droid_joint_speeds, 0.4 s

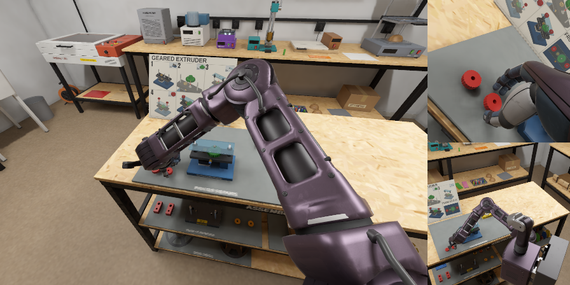R joints 109 14 -130 102 64 -66 120, 537 -42 27, 0 0 -100, 92 -38 -1, 35, tips 13 17 104, 20 64 105, 5 65 105, -8 34 55, -18 33 50. Torso joints 604. Base. Head -24 42. Camera 128 -35 492, 68 -30 -67, -40 -92 0

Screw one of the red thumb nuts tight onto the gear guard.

[-0.02, -0.01, 0.00, -0.01, -0.02, 0.00, 0.01, 0.58, 0.000, 0.014, 0.000, 0.000, -0.011, 0.000, -0.003, -0.013, 0.000, 0.000, 0.000, 0.000, 0.000, 0.000, 0.000, 0.000, 0.000, 0.000, 0.000, 0.00, 0.00]
